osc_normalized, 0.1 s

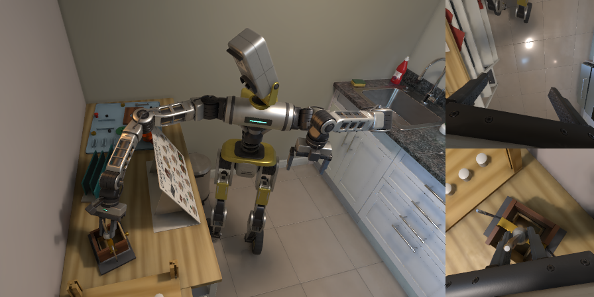R 584 -512 100, 43 -5 -90, -11 -99 0, 28. L 364 174 344, 0 0 -100, 0 100 0, 110. Base. Camera 1122 -109 1047, -75 -2 -66, -10 99 8

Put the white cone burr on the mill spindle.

[-0.001, 0.000, -0.017, 0.000, 0.000, 0.000, 1.00, 0.000, 0.000, 0.000, 0.000, 0.000, 0.000, -1.00, 0.000, 0.000, 0.000]
